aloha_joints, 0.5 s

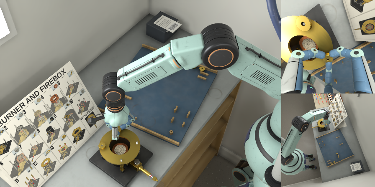R joints -38 45 76 -4 56 99, 469 377 95, -1 0 -100, 52 -85 0, 17, tips 0 -17 131, 16 3 132, -14 10 132. Torso joints 308. Base. Camera -48 901 1229, 39 -49 -78, -79 -61 0
[-0.669, 0.784, 1.319, -0.067, 0.971, 1.730, 0.12, 0.000, -0.017, 0.131, 0.016, 0.003, 0.132, -0.014, 0.010, 0.132, 0.308, 0.000, 0.000, 0.000]

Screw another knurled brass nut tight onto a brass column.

[-0.669, 0.782, 1.324, -0.066, 0.967, 1.737, 0.23, 0.000, -0.023, 0.132, 0.022, 0.010, 0.132, -0.020, 0.012, 0.132, 0.308, 0.000, 0.000, 0.000]
